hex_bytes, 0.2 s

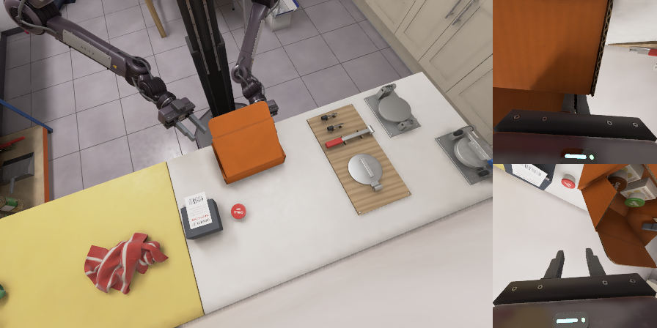R -187 613 340, 70 23 -68, 59 36 72, 39. L 63 738 409, 37 1 -93, 93 2 37, 3. Base. Camera 847, -5 93 35, 100 5 0

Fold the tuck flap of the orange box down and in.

6E27CC8486AF8446DA940800800800800800800FA9800800800
